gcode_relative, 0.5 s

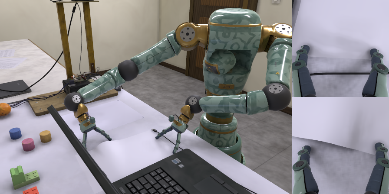R 382 -443 8, 31 57 -77, 85 -52 -4, 83, tips 0 -50 96, 0 54 95. L 332 -215 8, 48 -52 -71, -73 -68 0, 83, tips 0 50 96, 0 -50 97. Camera 1028 -155 500, -90 -17 -41, -18 98 0

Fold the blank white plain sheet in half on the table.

T1 G91 G1 X-5.4 Y5.2 Z-0.7 A4.1 B-2.4 C-0.3 S77.4
T1 M100 (index) 0.0 -4.7 1.6
T2 G91 G1 X0.2 Y-0.2 Z-0.2
